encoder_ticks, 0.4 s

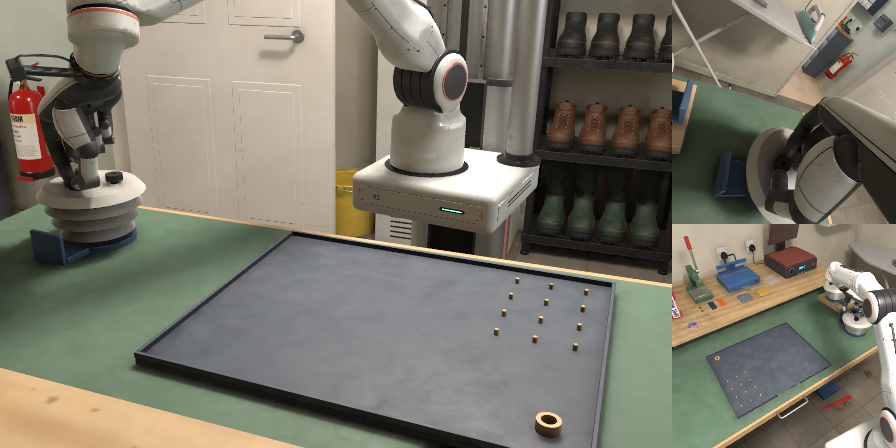R joints 16 41 66 -66 95 74, 668 -319 925, -2 1 -100, -35 -94 0, 11, tips 26 43 155, 25 88 157, 9 62 98, -14 58 89, -30 58 80. Torso joints 440. Base. Camera 1359 528 1263, -81 -46 -36, -50 87 0
2235,2514,2803,1296,3128,2894,11,26,43,155,25,88,157,9,62,98,-14,58,89,-30,58,80,440,0,0,2048

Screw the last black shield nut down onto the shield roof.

2235,2515,2801,1295,3129,2892,9,9,45,154,40,85,157,9,62,98,-14,58,88,-30,58,79,440,0,0,2048
